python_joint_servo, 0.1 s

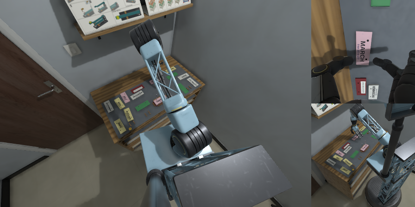R joints -14 58 -27 86 34 44 138, 815 -50 885, 0 0 -100, -97 -26 0, 52, tips 0 -38 161, 30 124 157, 0 37 164, -30 125 157. Torso joints 601. Base. Camera 4 184 1735, 48 -14 -86, -28 -96 0
arm.servo_j([-0.238, 1.018, -0.470, 1.505, 0.589, 0.761, 2.404])
arm.gripper.move(0.052)
arm.move_thumb(0.000, -0.038, 0.161)
arm.move_index(0.030, 0.124, 0.157)
arm.move_middle(0.000, 0.037, 0.164)
arm.move_ring(-0.030, 0.125, 0.157)
torso.move(0.601)
base.move(0.000, 0.000, 0.000)

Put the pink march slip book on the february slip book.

arm.servo_j([-0.236, 1.026, -0.467, 1.502, 0.592, 0.756, 2.403])
arm.move_thumb(0.000, -0.039, 0.161)
arm.move_ring(-0.030, 0.124, 0.158)
